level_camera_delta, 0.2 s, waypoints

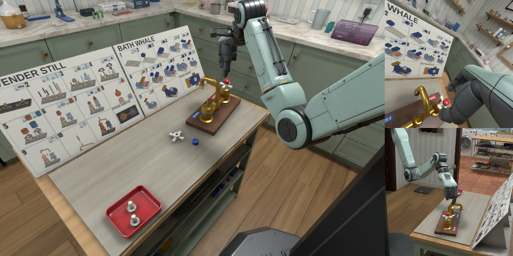R 136 359 789, 0 100 5, -8 -5 100, 32, tips 19 21 149, 20 92 150, 8 52 89, -13 48 80. Base. Camera 561, 2 65 76, 100 -4 0

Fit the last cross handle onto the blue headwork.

R461500453500494500499t500500500i500500500m500500500r500500500 B500500500
